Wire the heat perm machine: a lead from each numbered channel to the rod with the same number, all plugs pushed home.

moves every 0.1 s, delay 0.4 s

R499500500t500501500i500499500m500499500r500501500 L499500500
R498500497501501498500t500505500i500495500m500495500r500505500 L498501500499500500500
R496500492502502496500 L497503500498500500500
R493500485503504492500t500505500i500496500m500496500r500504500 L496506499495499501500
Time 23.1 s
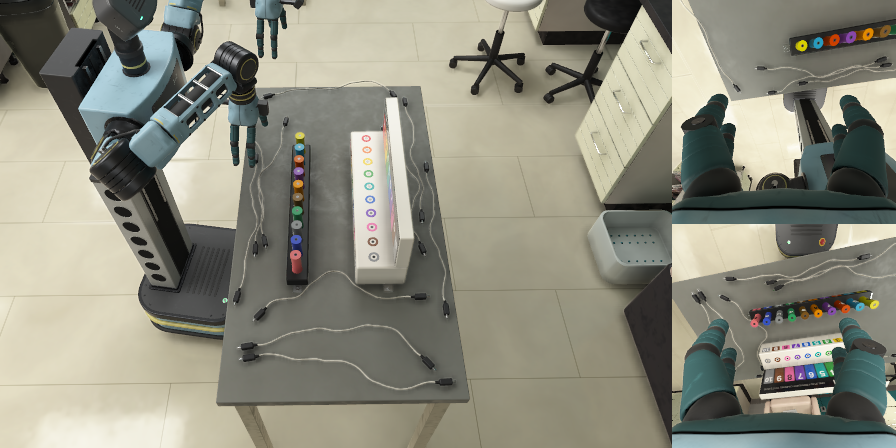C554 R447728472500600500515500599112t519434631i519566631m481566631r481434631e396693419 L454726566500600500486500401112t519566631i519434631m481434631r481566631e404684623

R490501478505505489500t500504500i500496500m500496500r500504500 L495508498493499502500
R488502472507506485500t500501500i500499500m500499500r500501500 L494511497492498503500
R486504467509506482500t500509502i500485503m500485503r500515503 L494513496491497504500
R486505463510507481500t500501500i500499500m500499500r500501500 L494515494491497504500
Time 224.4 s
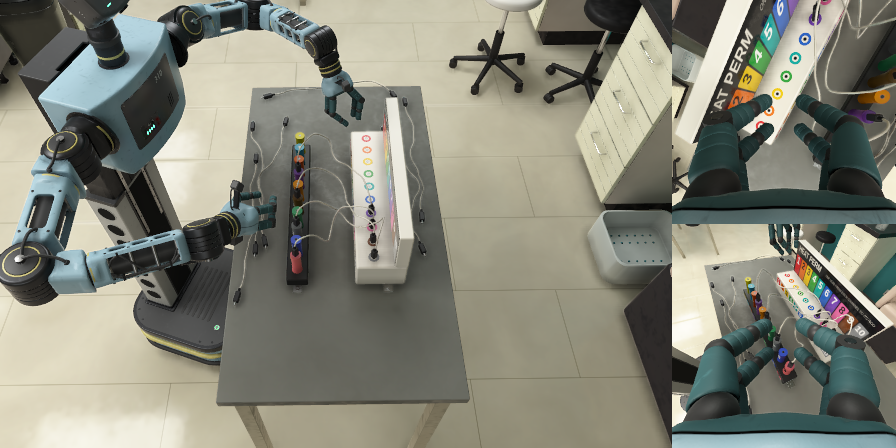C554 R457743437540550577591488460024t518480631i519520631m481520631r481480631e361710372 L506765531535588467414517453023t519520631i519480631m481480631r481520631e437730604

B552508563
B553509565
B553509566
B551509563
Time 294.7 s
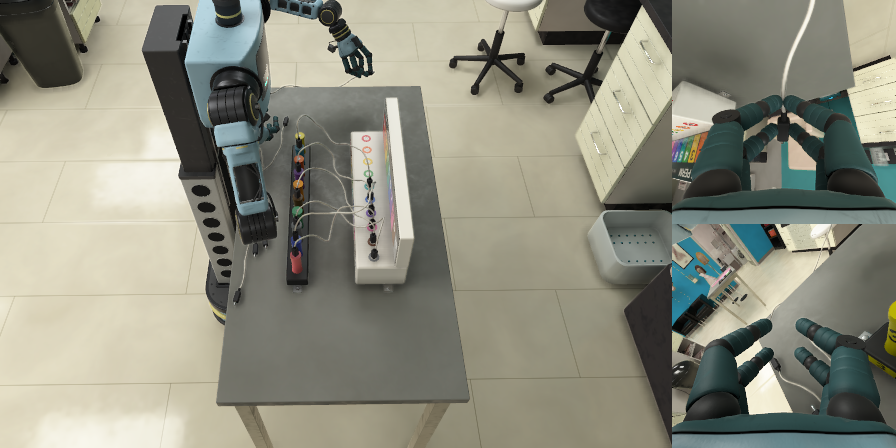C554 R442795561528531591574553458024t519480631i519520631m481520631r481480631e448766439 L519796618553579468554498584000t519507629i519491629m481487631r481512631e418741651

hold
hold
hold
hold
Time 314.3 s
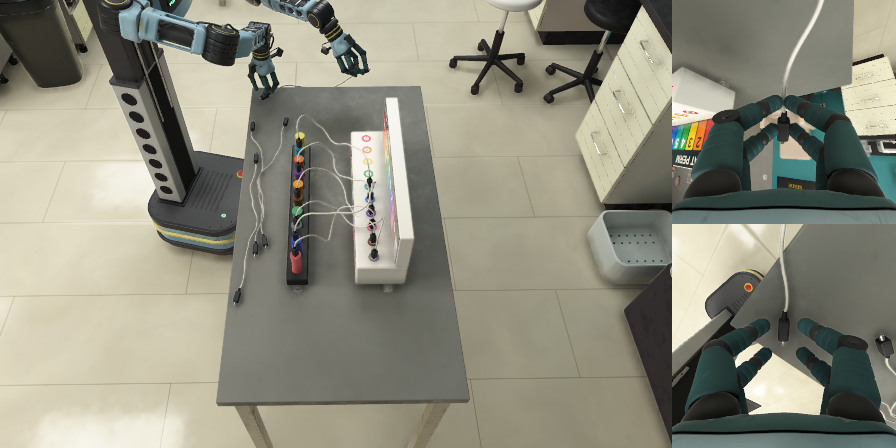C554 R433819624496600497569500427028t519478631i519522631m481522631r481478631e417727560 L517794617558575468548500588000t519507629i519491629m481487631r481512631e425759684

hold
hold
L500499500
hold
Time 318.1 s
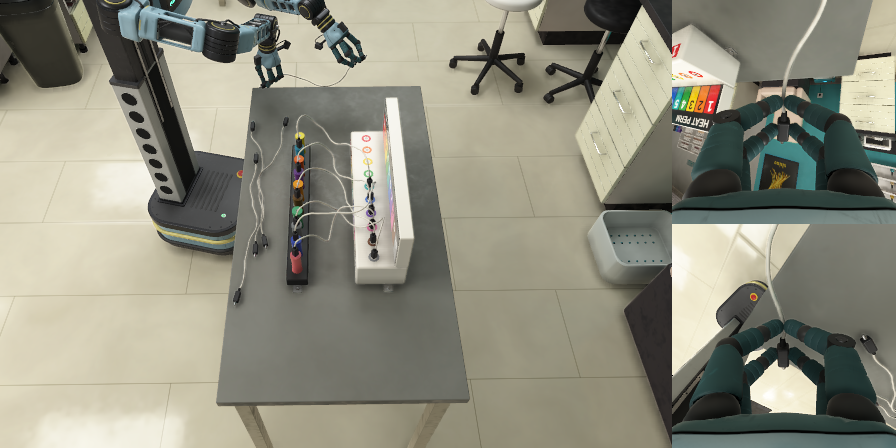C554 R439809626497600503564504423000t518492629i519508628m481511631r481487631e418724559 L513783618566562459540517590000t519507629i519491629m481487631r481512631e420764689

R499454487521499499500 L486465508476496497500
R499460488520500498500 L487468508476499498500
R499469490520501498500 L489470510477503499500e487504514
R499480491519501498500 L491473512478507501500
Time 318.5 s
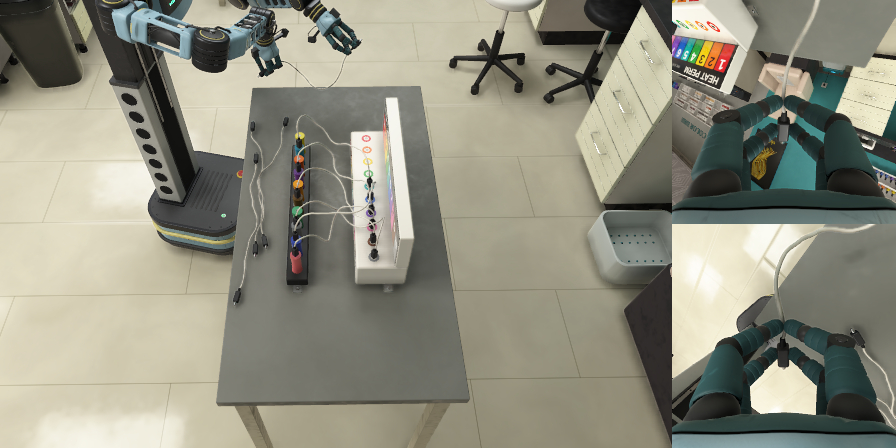C554 R439793622498597524565519427000t518492629i519508628m481511631r481487631e415718543 L508771620572548449534540585000t519507629i519491629m481487631r481512631e412768692

R500489491519502497500 L493474515479509503500
R500495488519503496500t500518490 L495475518479510506500
R500499485519504496500 L495473520479509508500i500521488
R501500481519505495500 L495473520480508511500
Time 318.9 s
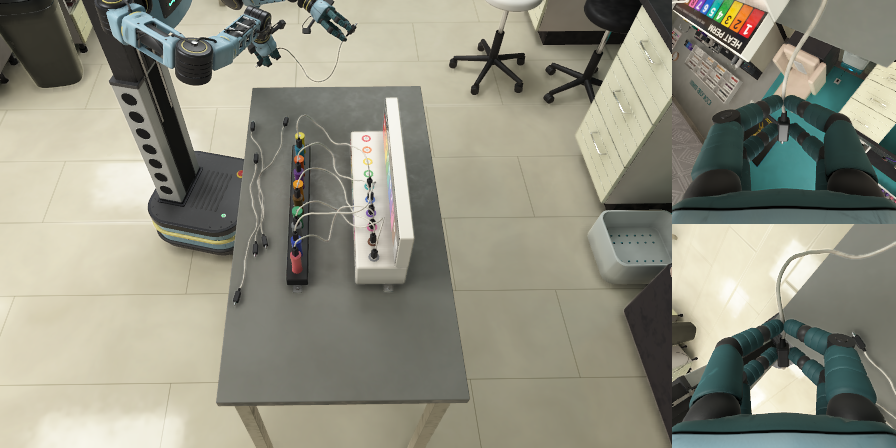C554 R439780619500589545566534433000t518492629i519507628m481511631r481487631e407716528 L504760622573532439534561572000t519507629i519491629m481487631r481512631e406770696

R502501477518506494500 L494474519481507513500
R503502475517507494500 L494477519482506515500
R503503475516508493500 L494481519484505517500
R504503477514508493500 L494485520485504518500
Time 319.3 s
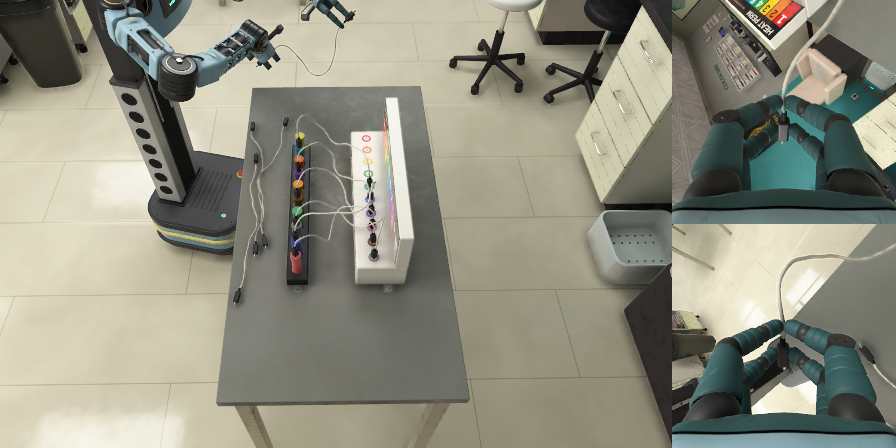C554 R440778615506577563565545439000t518492629i519508628m481511631r481487631e397720518 L503752628564520426535578552000t519507629i519491629m481487631r481512631e406768705

R504502479512509493500 L494489520486503518500
R504502482510509494500 L495493518488501517500
R503502485508508495500 L496496515490500515500
R503501489506506496500 L497498512493500512500
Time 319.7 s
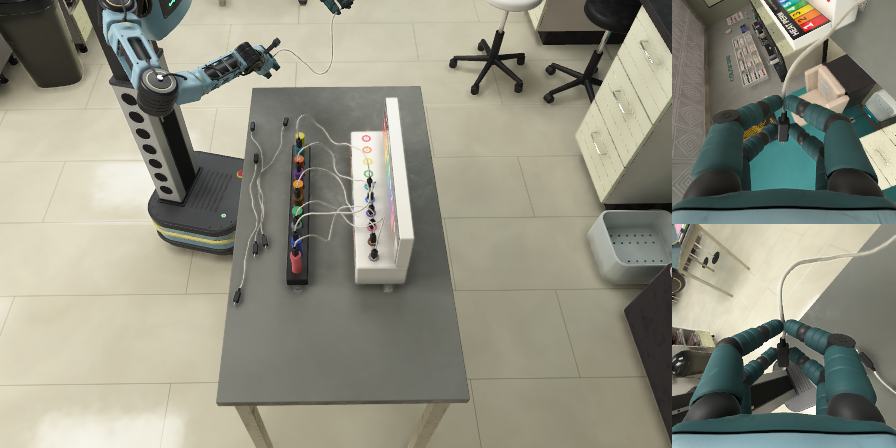C554 R441779608516563576564552443000t518492629i519507628m481511631r481487631e385725511 L501744634556516419522592533000t519507629i519491629m481487631r481512631e407766710

R502501492504505497500 L498499509494500509500
Rm500466478 L498500505497500506500
R500500498
Rt500517490
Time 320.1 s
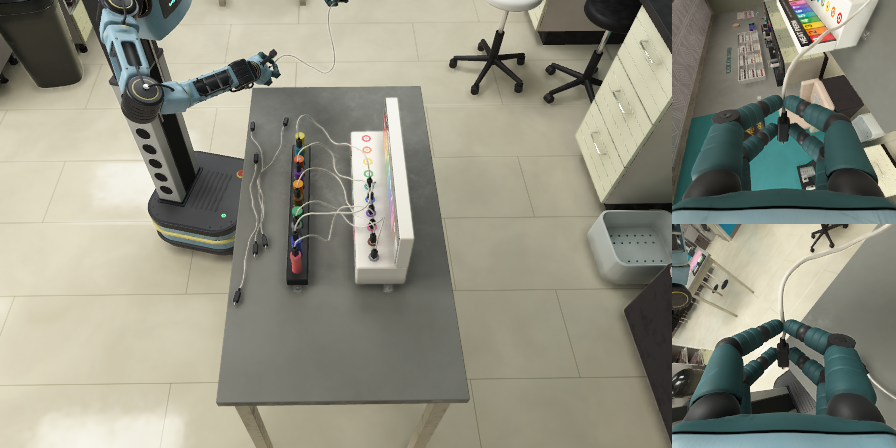C554 R443779602528552581562554444000t518492629i519507628m481511631r481487631e375728507 L500742640552515416504598520000t518507629i519491629m481487631r481512631e406765712

hold
R499500500 L499499500
Rt500518490m500465477
Ri500474483
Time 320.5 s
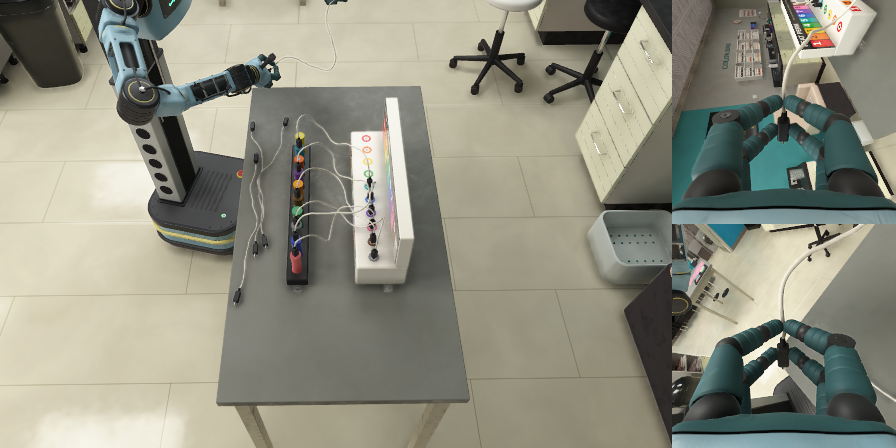C554 R444779600531550581561554443000t518492629i519507628m481511631r481487631e372729507 L499742641551515415498599516000t518507629i519491629m481487631r481512631e406765713

B500495499
B498484497
B497470494
B495457492
B495448490
B494445490
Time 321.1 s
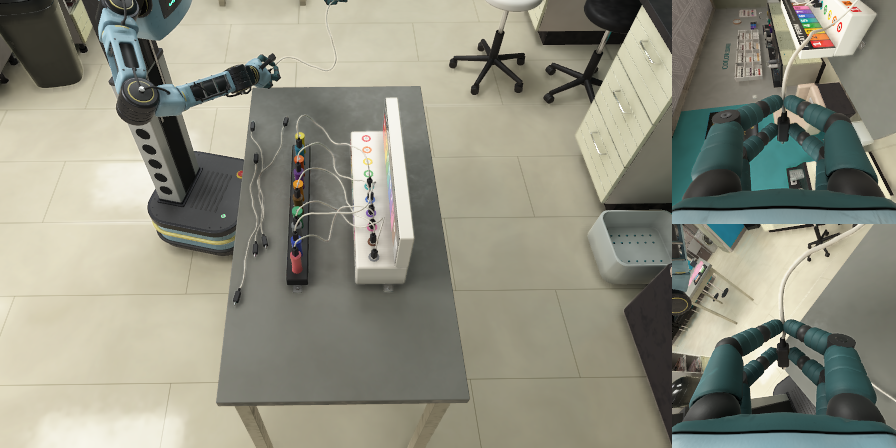C554 R444779600532550581561554442000t518492629i519507628m481511631r481487631e372729506 L500742641551515415498599516000t518507629i519491629m481487631r481512631e406764712

B494446490
B495452491
B496462492
B497475495
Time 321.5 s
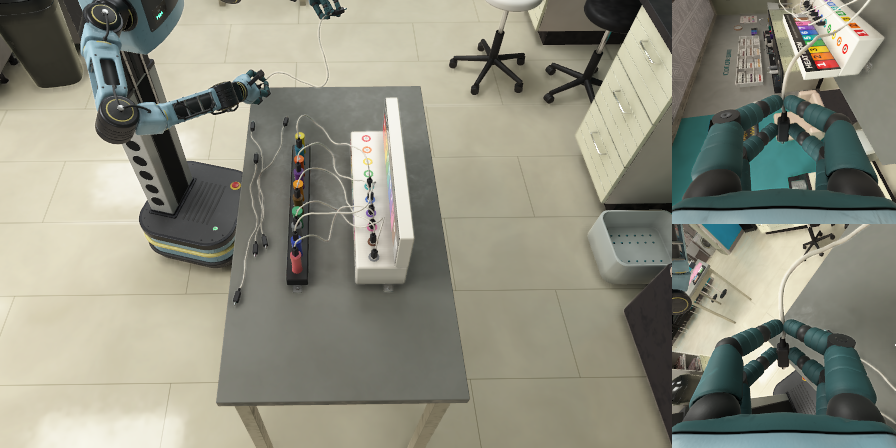C554 R436779578534550580560554441000t518492629i519507628m481511631r481487631e363729489 L493742617548515414498599517000t518507629i519491629m481487631r481512631e402765695

B499488497
B505493494
B515487484
B525475472
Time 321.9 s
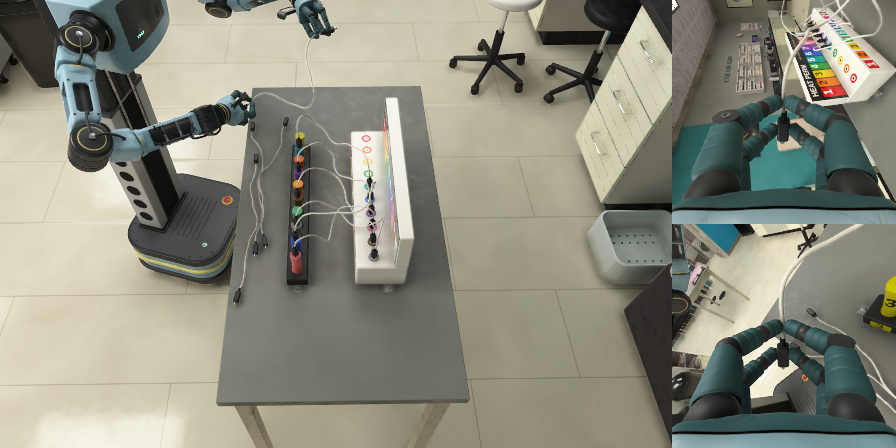C554 R428779557536549579558555440000t518492629i519507628m481511631r481487631e353729469 L486742595546516413499599517000t518507629i519491629m481487631r481512631e397764674

B533465462
B538459457
B539457455
B537460457
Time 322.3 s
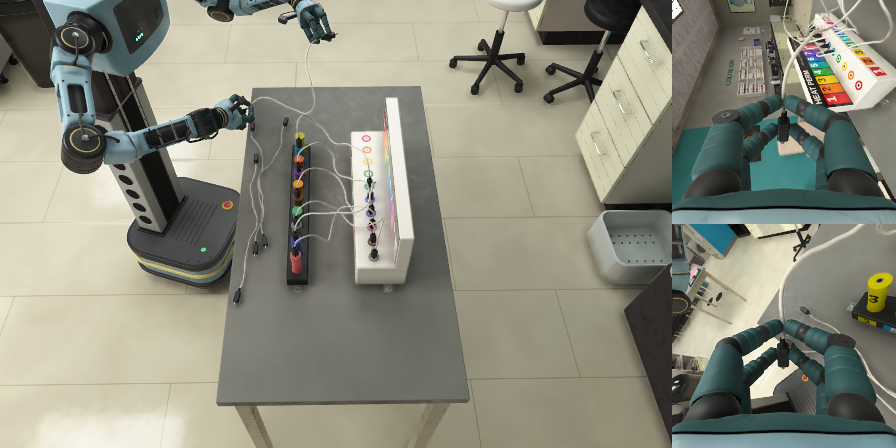C554 R429779551538550577556554437000t518492629i519507628m481511631r481487631e351730463 L488742587543514411499599516000t518507629i519491629m481487631r481512631e400764666

B531467463
B523476473
B513487485
hold
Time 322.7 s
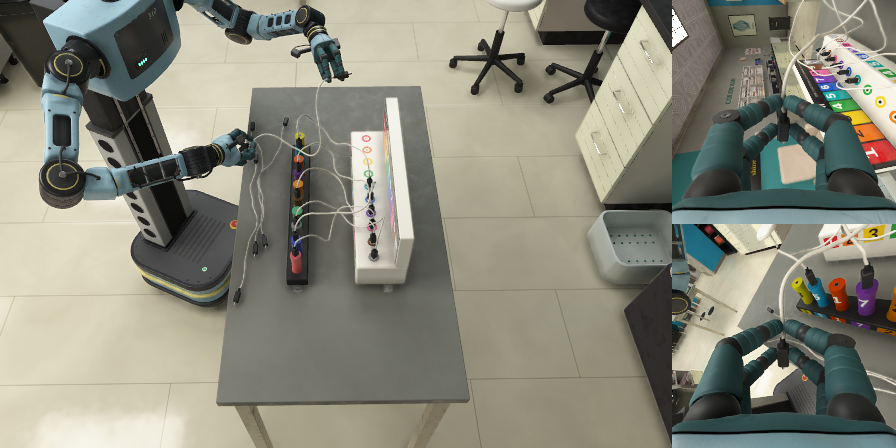C554 R434780514548549573548555431000t518492629i519507628m481511631r481487631e344729442 L497742542531516406501599517000t518507629i519491629m481487631r481512631e418764637

hold
hold
hold
hold
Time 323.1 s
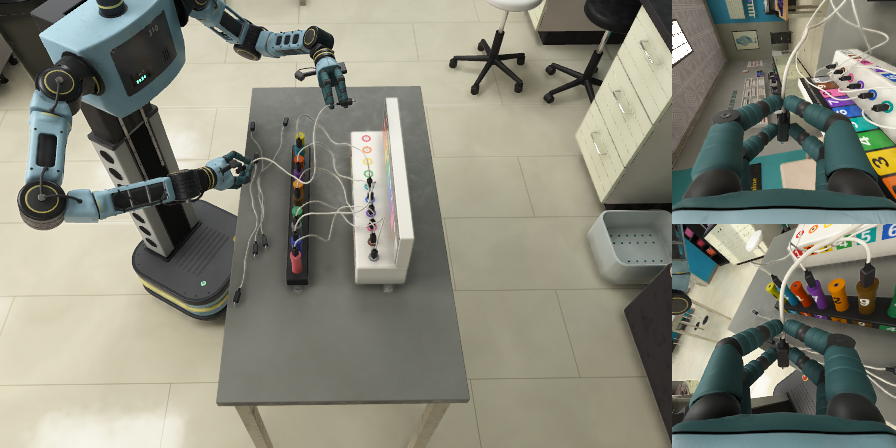C554 R433780496553549569543555428000t518492629i519507628m481511631r481487631e338729428 L498742520525516404502599517000t518507629i519491629m481487631r481512631e428765617

hold
hold
hold
hold
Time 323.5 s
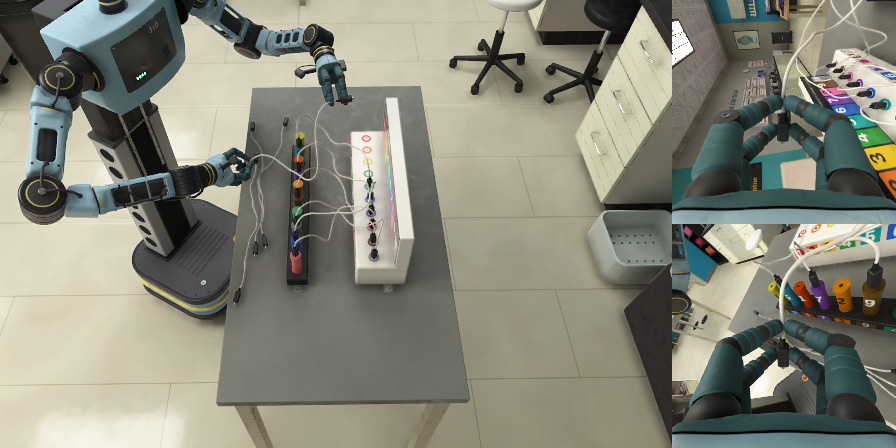C554 R433779499553550569543554428000t518492629i519507628m481511631r481487631e338729428 L498742523525515404502599516000t518507629i519491629m481487631r481512631e428764617

Ri500475484
hold
hold
hold
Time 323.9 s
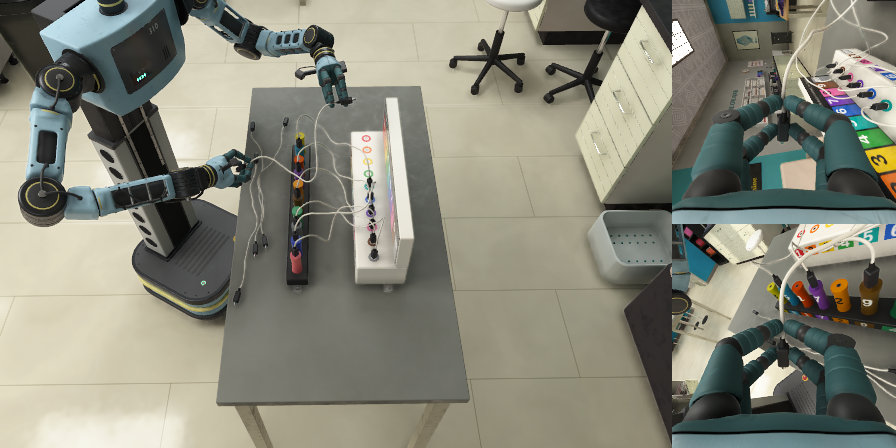C554 R433779498553550569543554428000t518492629i519507628m481511631r481487631e338729428 L498742522525515404502599516000t518507629i519491629m481487631r481512631e428764617

hold
R499500499500502499500 L499500503499500503500
R500500496501503498500 L500501506499499506500
R501501493502505496500 L500504509498498511500
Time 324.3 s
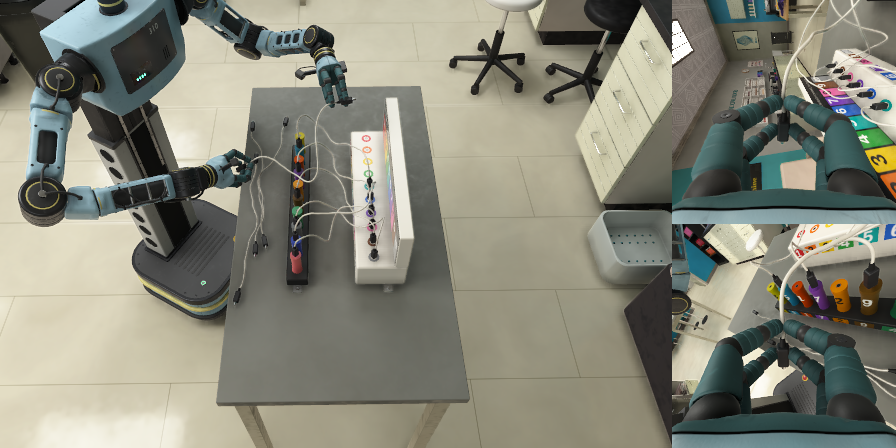C554 R433779498553550569543554428000t518492629i519507628m481511631r481487631e338729428 L498742522525515404502599517000t518507629i519491629m481487631r481512631e428764617

R503501490503507495500 L501505511498498514500
R504502488503510494500 L501508513497497518500
R504503486502512493500 L501512514497496521500
R505504486502513492500 L501516515497495523500
R506504486501513492500 L501519515498494523500
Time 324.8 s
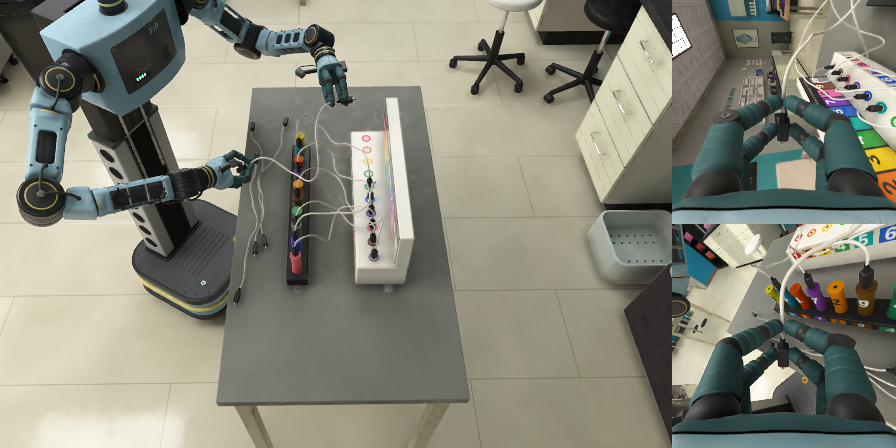C554 R434780497556548568542554427000t518492629i519507628m481511631r481487631e337730428 L499743523525516404496599515000t518507629i519491629m481487631r481512631e428765617

R507503487501514492500 L500522514498493523500
R507503487501514492500 L500524513498492523500
R507502487500514491500 L499526512498491523500
R506502487500514491500 L499527512498491523500
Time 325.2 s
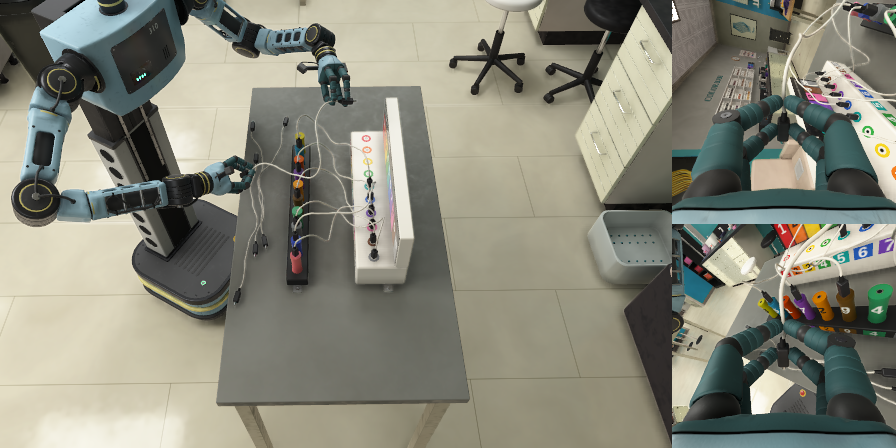C554 R436780492567542562537554424000t518492629i519507628m481511631r481487631e333732429 L499746527525518405474596512000t518507629i519491629m481487631r481512631e426765619

R506501487499514491500 L498528512498490522500
R505501488499514492500 L498529511499489522500
R505500488498514492500 L497529511499488521500
R504500487498513492500 L496529510499488521500
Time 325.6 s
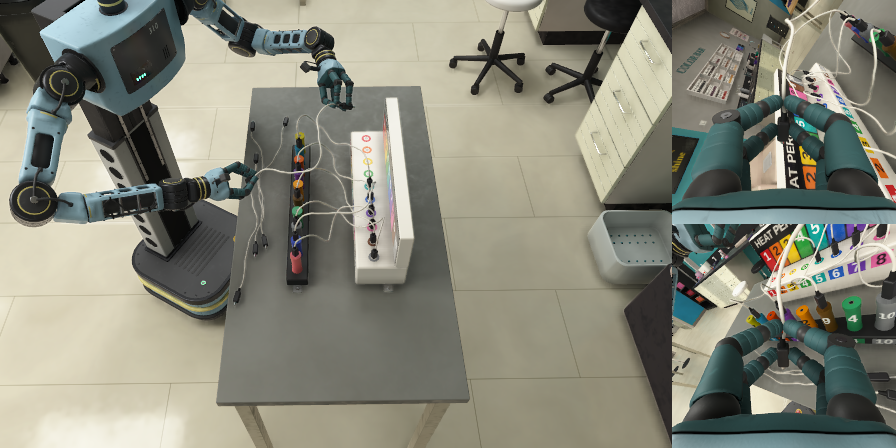C554 R439781488579534551530551420000t518492629i519507628m481511631r481487631e330735430 L500754532528523407449586506000t518507629i519491629m481487631r481512631e423766621

R503500487498512492500 L496528510498487520500
R502499487498512491500 L496527510498485520500
R501499487497512491500 L496525510497484519500
R501499487496511492500 L496523508497483518500
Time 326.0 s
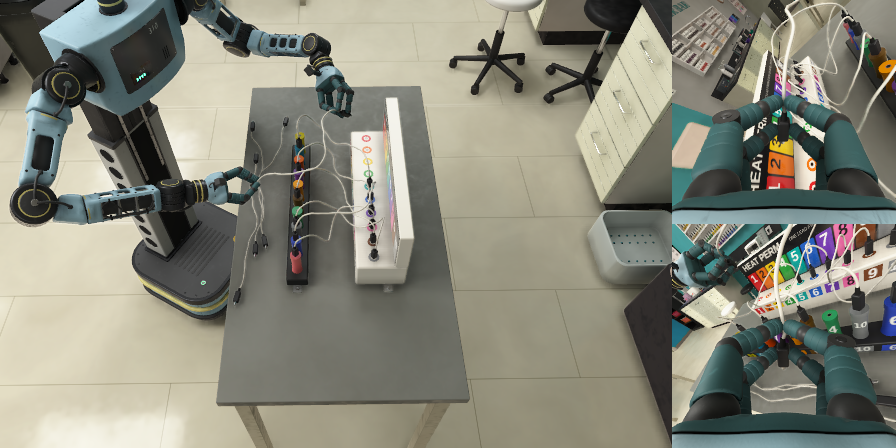C554 R441782483589527537521548415000t518492629i519507628m481511631r481487631e328738432 L499764536532529410429570497000t518507629i519491629m481487631r481512631e418767623

R501499488496511492500 L497520507496482516500
R501500490496510492500 L497518505496481515500
R500500493496510491500 L498514503495480513500
R501501495495510491500 L500511499494480512500
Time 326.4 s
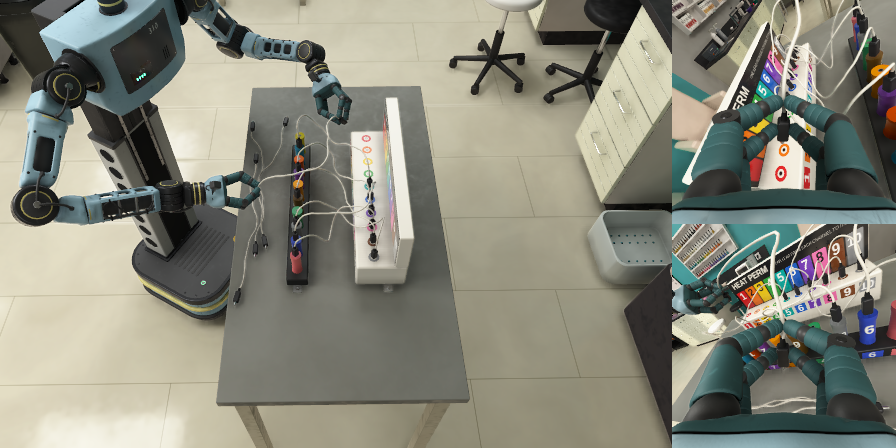C554 R442781478595519524514544411000t518492629i519507628m481511631r481487631e327741433 L499774539539535415416552483000t518507629i519491629m481487631r481512631e412769624

R507502499493509492500 L508512489491482509500
R514505501490507493500 L517515479486485507500
R523508504486504496500 L526519467481491504500
R529510505484502498500 L532521460478496502500e523502466
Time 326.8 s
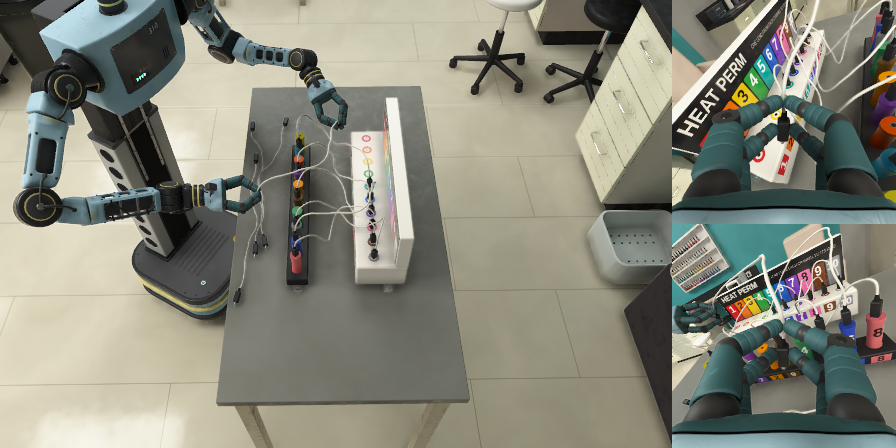C554 R443781474599511512507539408000t518492629i519507628m481511631r481487631e327744435 L498780541549539422414535463000t518507629i519491629m481487631r481512631e405772620

R534508505483501499500 L535519459477498500500
R537507505484500499500m500466478 L534515462478499500500
R536504505486500500500 L530510468480499500500i500521488
R532502505488500500500 L525506473483499500500
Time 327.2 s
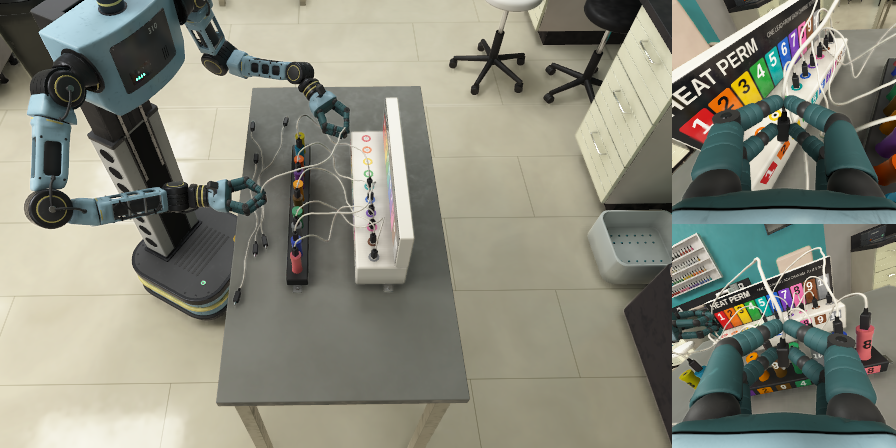C554 R447783474600503503502529404000t518492629i519507628m481511631r481487631e331749438 L503785535559534427419520445000t518507629i519491629m481487631r481512631e403775610

R525500503490500500500 L519503479486499499500
R518500502493500500500 L513500484490499499500
R511500502 L507500491494499499500
L503500496
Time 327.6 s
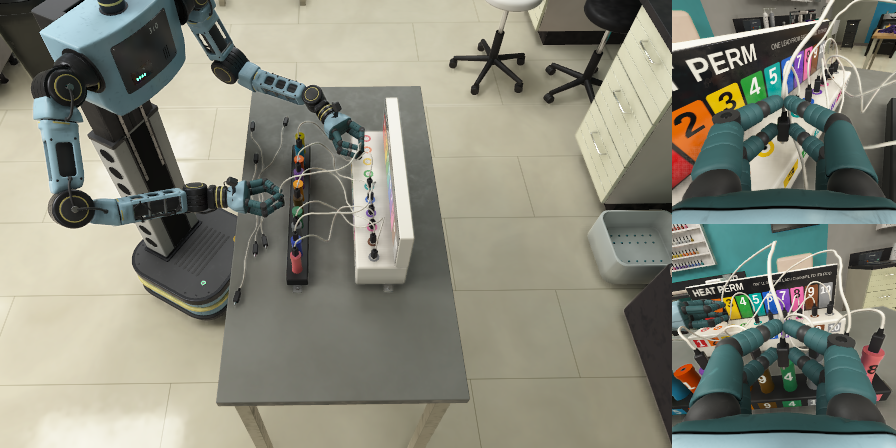C554 R459785475600502502502511401000t518492629i519507628m481511631r481487631e341754442 L514790522559515421420505441000t518507629i519491629m481487631r481512631e413775599

R501500501
hold
R499500500 L499500501
R499500500
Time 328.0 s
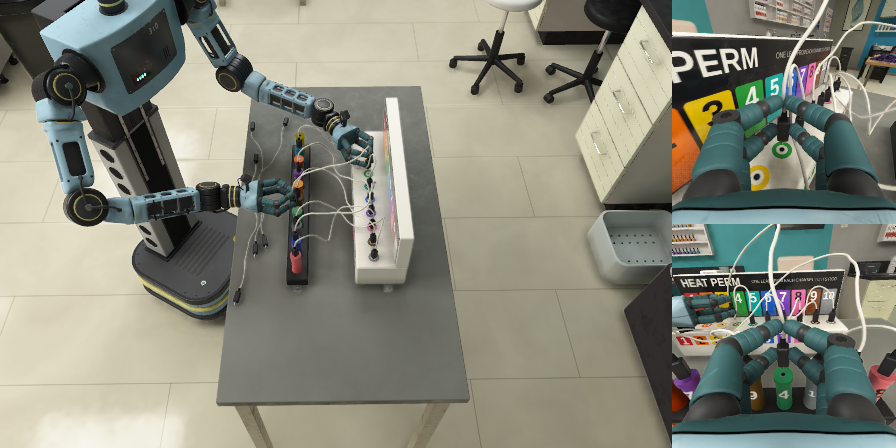C554 R467786476600503502501502400000t519492629i519507628m481511631r481487631e347756445 L519791515560504420420497440000t518507629i519491629m481487631r481512631e417773588

hold
hold
hold
hold
R499502501 L499502500501500501500
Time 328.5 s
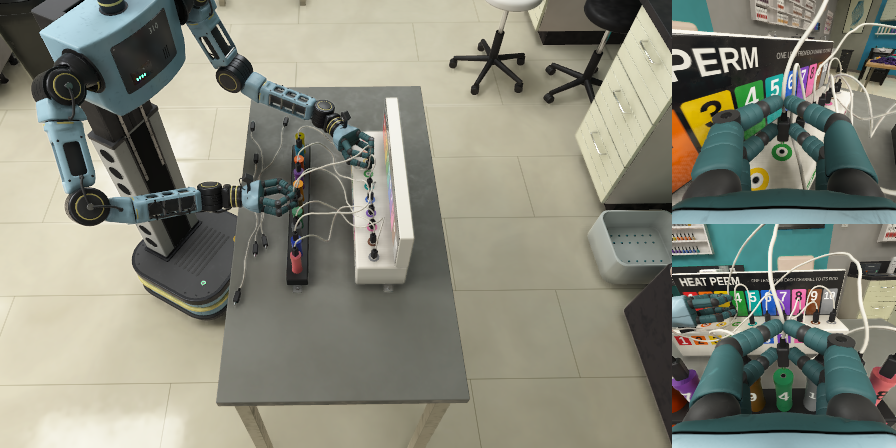C554 R467786476600503501501501400000t519492629i519507628m481511631r481487631e347756445 L520791515560504420420497440000t518507629i519491629m481487631r481512631e417773587

R499504501499500501500 L499504500502500502500
R499507502 L499506500502500502500
R499508502 L499507500501500502500
R499508502 L499508500
R499508501 L499508500
R498509500 L499509501
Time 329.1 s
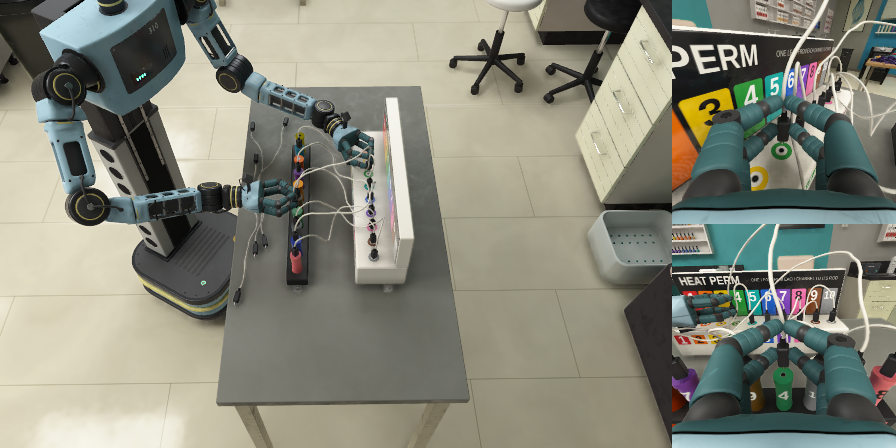C554 R467787476600503501501501400000t519492629i519507628m481511631r481487631e347756445 L520792515560505420420497440000t518507629i519491629m481487631r481512631e417773588

R499511500 L499510500501500500500
R500511500500500501500 L500510499
R501511500 L500510498501500501500
R499509499501500501500 L500509501500500502500
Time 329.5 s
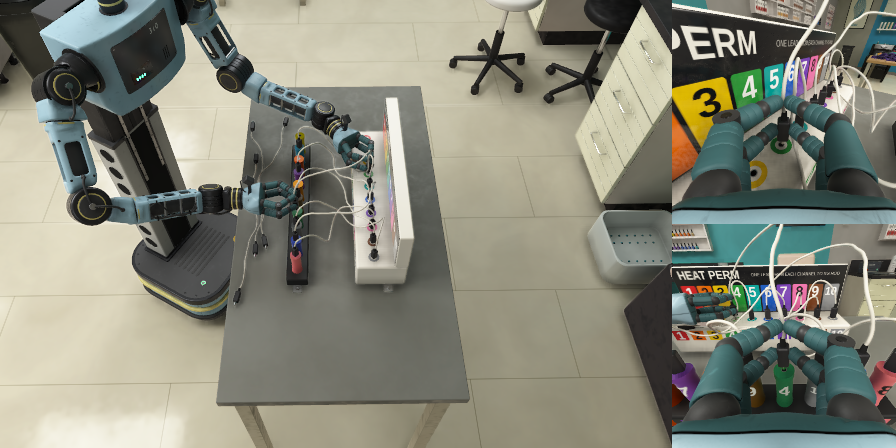C554 R467790476600504501501501400000t519492629i519507628m481511631r481487631e348757446 L520795515560507420420496440000t518507629i519491629m481487631r481512631e418772587

R496507498502500501500 L499506503499500502500
R496505501501500500500 L497505501500500500500
R498505503499500501500 L497505498501500499500
R500505502499500502500 L499504497502500501500
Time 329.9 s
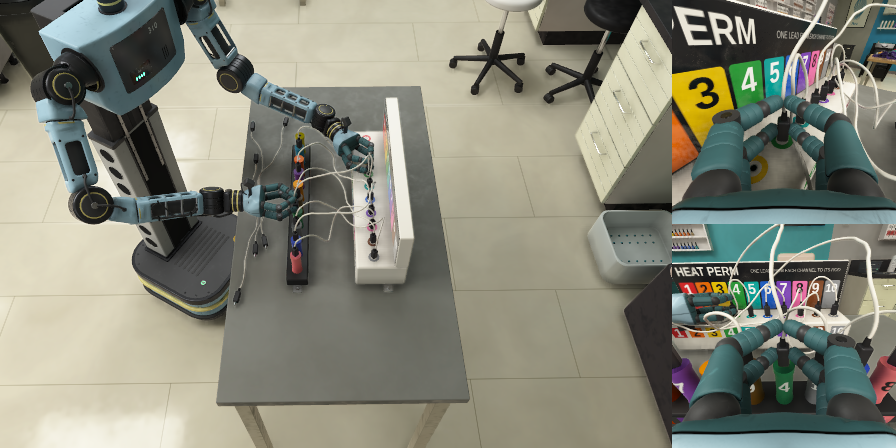C554 R467792476600503501501501400000t519492629i519507628m481511631r481487631e349758447 L520797515560507420420497440000t518507629i519491629m481487631r481512631e419772586

R502504500501499504500r500534479 L501504497502500503500
R500504500502499503500 L500504499501500503500r500472484
R498505500501499501500t500517490 L499505500500500501500m500528485
R497505500500500500500i500476485
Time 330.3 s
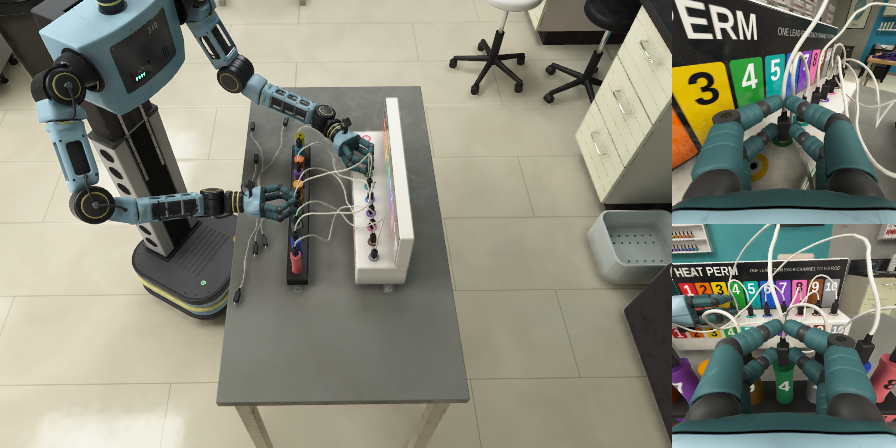C554 R467793476600503501501501400000t519492629i519507628m481511631r481487631e349758448 L520798515560506420420496440000t518507629i519491629m481487631r481512631e419772585

Lt500487493
hold
hold
hold
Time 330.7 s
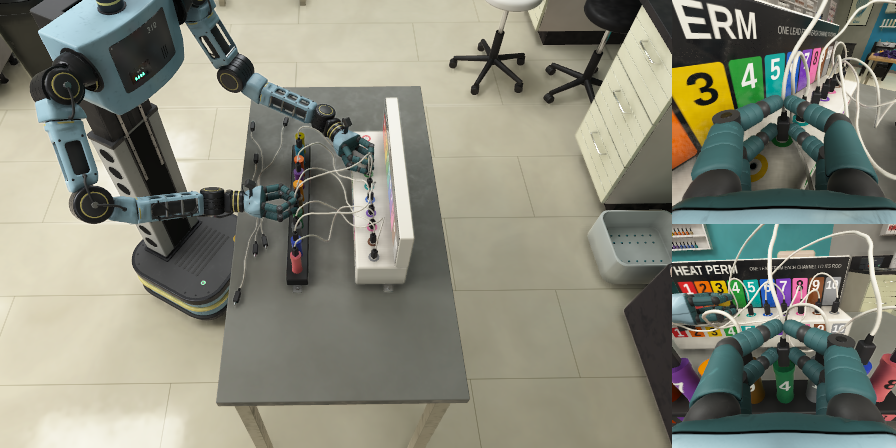C554 R467793476600504502502502400000t519492629i519507628m481511631r481487631e349758448 L520798515560508421421496439000t518507629i519491629m481487631r481511631e419772586

hold
hold
R498503501t500515492i500479487m500469481r500531482 L498503500t500489494i500518490m500525487r500475486
R498502501t500504497i500492496m500484491r500516492 L498502500t500499499i500506497m500512495r500489494
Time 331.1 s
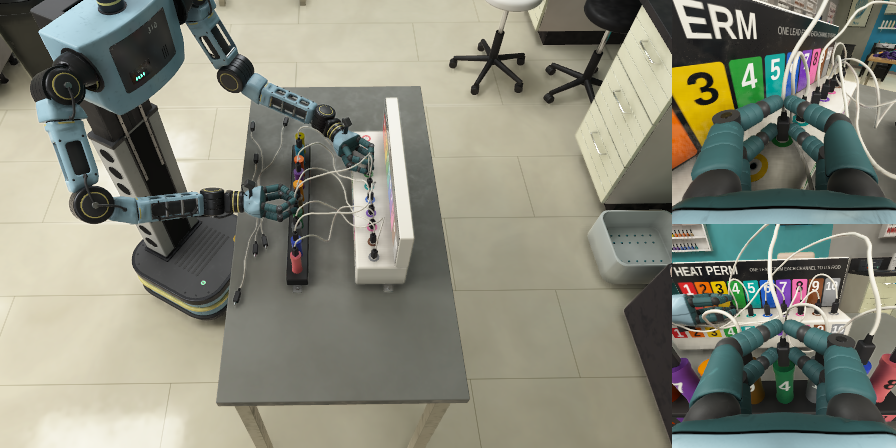C554 R467793476600503501501502400000t519492629i519507628m481511631r481487631e349758448 L520798515560507420421496439000t518507629i519491629m481487631r481511631e419772586

Rt500491501i500509502m500503499r500498499e501497497 Lt500511501i500492501m500497499r500505499
Rt500487502i500515503m500510500r500491500 Lt500514502i500487502m500492500r500510500
R498502500t500486502i500518504m500511500r500490500 Lt500515502i500485502m500491500r500511500
R498499500t500492501m500510500 L498499501t500508501m500492500r500510500
R494498501i500505501m500504500r500497500 L493496507t500504501i500496501m500497501r500507500
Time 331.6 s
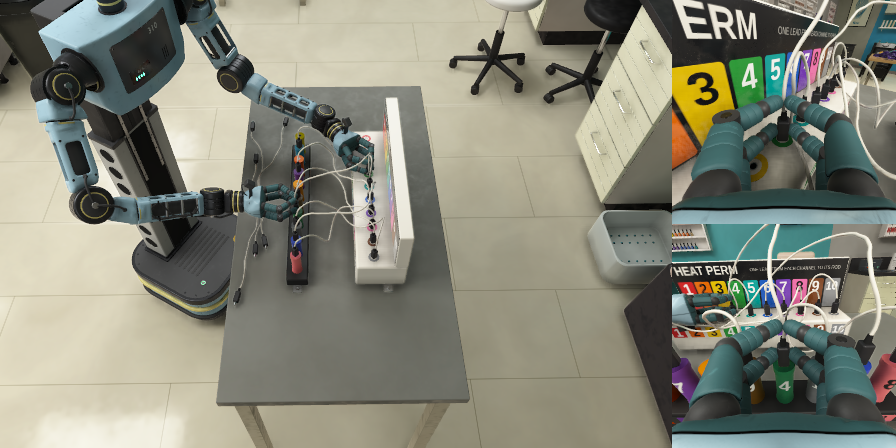C554 R467793476600504501501502400000t518491629i519507628m481512631r481487631e349758448 L520798515560508421421496439001t518508629i519491629m481486631r481512631e419772586

R489497501 L488494515501500501500t500502500m500499500
R484496501t500501500i500499500m500499500 L481490525503500502500t501500500i500501500m500501500r500501500
R479494500500500501500 L475486534506500504500t500495498i500507498m500507498r500492498
R474490500500500503500i500499500 L467481542510501507500t500491497i500512496m500513496r500486496
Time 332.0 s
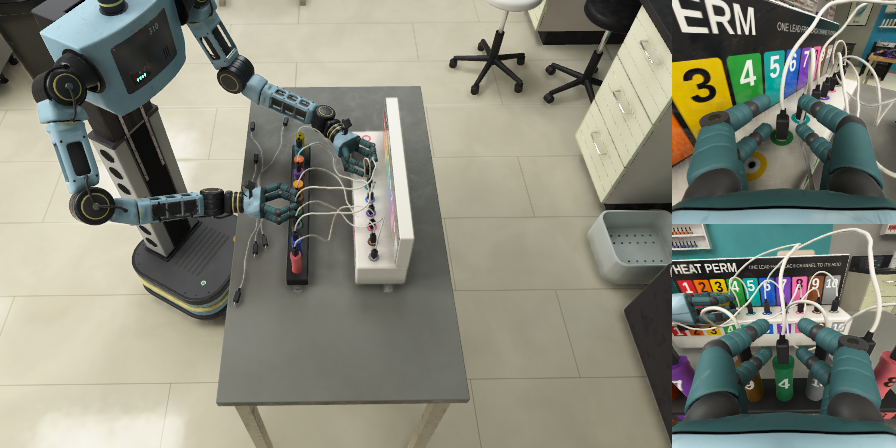C554 R467793476600505501501502400030t518477631i519523631m481523631r481477631e349758447 L520799515560508420420495440029t518523631i519478631m481478631r481523631e418772586

R471487499500500505500 L462477546513501510500t500489497i500515495m500516495r500482495
R469484500500500507500 L462476549516501513500t500503501i500496501m500496501r500503501
R468484500500500508500 L467477552518500514500i500491503r500508503
R468484499500500508500 L477480556520499515500
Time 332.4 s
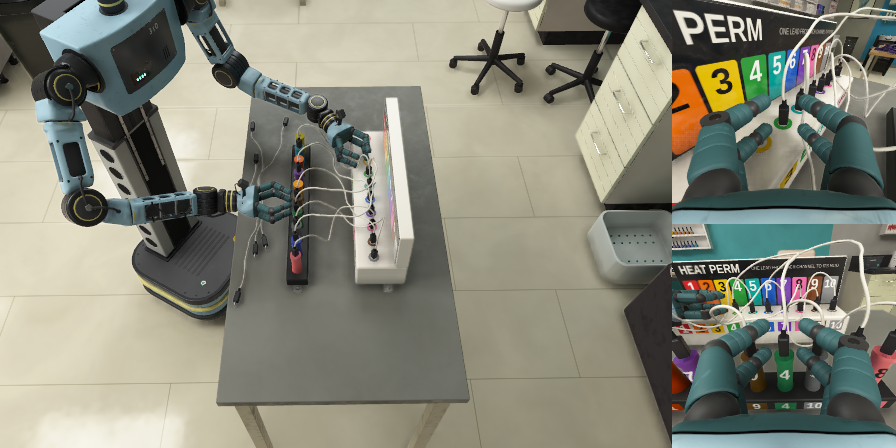C554 R462792476600505501501502400029t518478631i519523631m481522631r481477631e345757445 L514796524560514421421496439024t519521630i519480630m481480630r481522630e413775595

R468485499499499509500 L487484559520499515500
R470486500498497509500 L494486559520501515500
R473488500496493509500 L497488555519503515500
R481493497493488508500 L496488542516507513500
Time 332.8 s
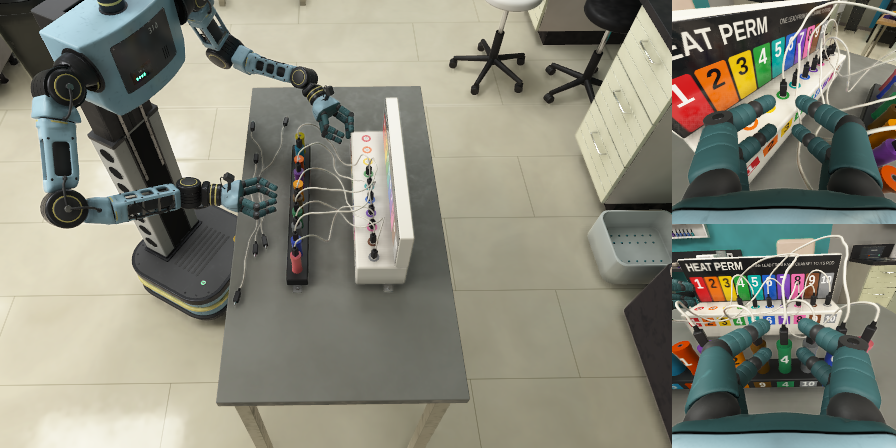C554 R452787476599513501501502400028t518478631i519522631m481522631r481477631e337752440 L502789540556536425421496439023t519521630i519482630m481482630r481519630e405773617

R488498492491483506500 L493488528513510511500
R494504485489481506500 L487487515511512511500
R495508480488480506500 L482486508510512511500
R495510474486480507500 L477484502510512511500
